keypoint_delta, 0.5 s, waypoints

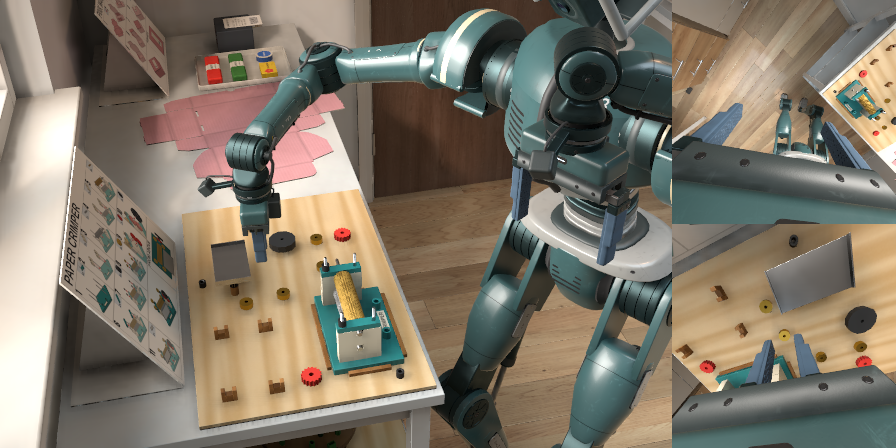R -176 941 1235, 2 100 0, -6 0 100, 28. L 239 587 789, 0 100 0, -66 0 75, 110. Base. Camera 1065, -2 58 81, 100 4 0

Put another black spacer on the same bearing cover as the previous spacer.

R374563538504500501491500499 L500500500 B500500500
